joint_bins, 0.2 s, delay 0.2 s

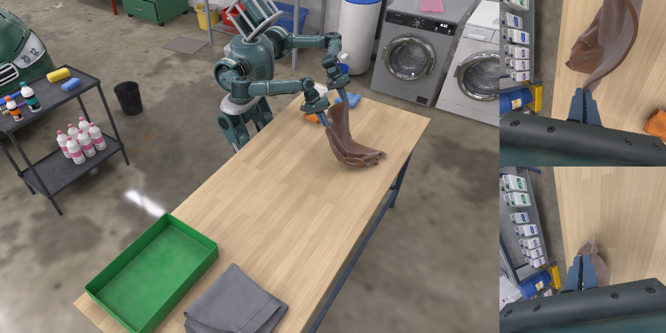R joints 116 39 -113 101 -102 63 -36, 578 -173 280, 56 1 -83, -81 -19 -55, 4. L joints 96 23 -85 94 66 -85 -20, 566 55 281, 53 -2 -85, -85 2 -53, 3. Torso joints 414. Base. Camera 1149 -1467 1350, -45 56 -69, 80 59 -4

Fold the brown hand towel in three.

134 132 132 132 127 132 136 2 135 127 130 130 127 126 129 1 127 128 128 128
